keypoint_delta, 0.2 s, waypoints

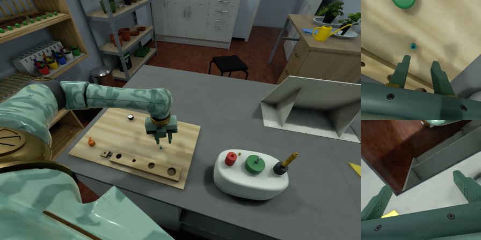R 369 409 -57, 0 100 0, -82 0 57, 110. L -67 519 365, 0 100 -1, 100 0 8, 38. Base. Head 35 47. Camera 598, 0 74 68, 100 0 0

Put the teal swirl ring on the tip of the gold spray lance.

R500500500 L483521508500501504501501497 B500500500
